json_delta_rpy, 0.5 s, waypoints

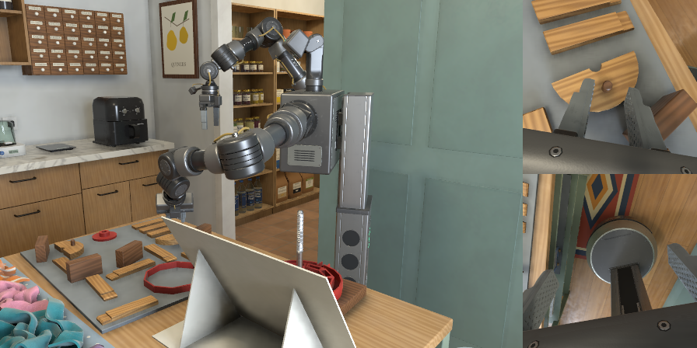R 454 -12 354, 0 0 -100, 0 -100 0, 110. L 412 395 97, 29 -59 -75, -90 -44 0, 32. Base. Camera -241 1643 563, 27 -94 -22, -96 -28 0

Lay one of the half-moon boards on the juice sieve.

{"right": {"position": {"x": -0.2, "y": 0.2, "z": 0.0}}, "left": {"position": {"x": 11.1, "y": -23.2, "z": -50.4}, "rotation": {"roll": -0.9, "pitch": -0.3, "yaw": 0.8}}, "base": {"forward": -0.2, "left": 0.0, "turn_left": 0.0}}
